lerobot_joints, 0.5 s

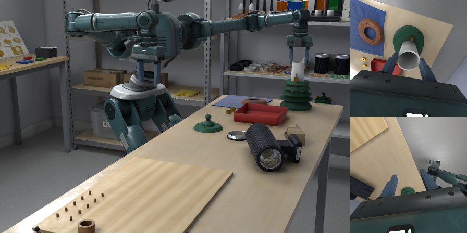R joints 131 67 -124 94 -75 94 103, 444 -408 988, 0 0 -100, -99 -17 0, 61. L joints 102 55 -94 67 94 -98 -55, 536 424 966, 0 0 -100, 93 37 0, 56. Torso joints 314. Base. Camera 1691 -1503 1311, -69 67 -27, 70 71 -1
{"right_j1.pos": 131.5, "right_j2.pos": 66.6, "right_j3.pos": -124.2, "right_j4.pos": 93.9, "right_j5.pos": -74.6, "right_j6.pos": 93.8, "right_j7.pos": 103.5, "right_grip.pos": 55, "left_j1.pos": 102.3, "left_j2.pos": 54.5, "left_j3.pos": -94.0, "left_j4.pos": 67.3, "left_j5.pos": 94.1, "left_j6.pos": -98.3, "left_j7.pos": -55.3, "left_grip.pos": 51, "t1.pos": 314.1, "forward.pos": 0.0, "left.pos": 0.0, "turn_left.pos": 0.0}

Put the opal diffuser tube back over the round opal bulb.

{"right_j1.pos": 131.5, "right_j2.pos": 66.7, "right_j3.pos": -124.2, "right_j4.pos": 94.0, "right_j5.pos": -74.6, "right_j6.pos": 93.8, "right_j7.pos": 103.5, "right_grip.pos": 55, "left_j1.pos": 100.5, "left_j2.pos": 55.0, "left_j3.pos": -94.0, "left_j4.pos": 68.2, "left_j5.pos": 93.7, "left_j6.pos": -96.6, "left_j7.pos": -55.0, "left_grip.pos": 49, "t1.pos": 314.1, "forward.pos": 0.0, "left.pos": -0.1, "turn_left.pos": 0.0}
